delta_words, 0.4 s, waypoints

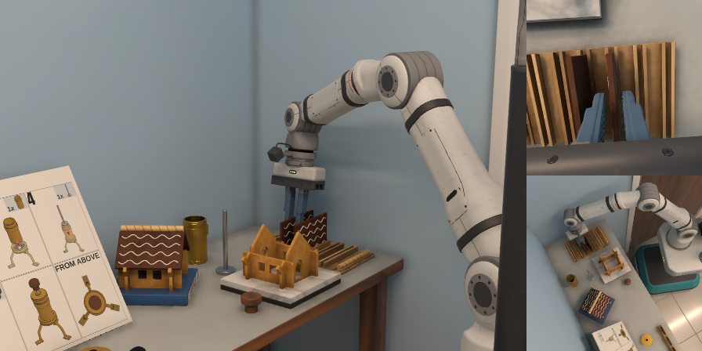R 65 490 1698, -10 98 -14, -81 1 59, 17. Camera 568, 0 22 97, 100 1 0

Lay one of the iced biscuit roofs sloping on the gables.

R down 5 near 1 tipaway 0
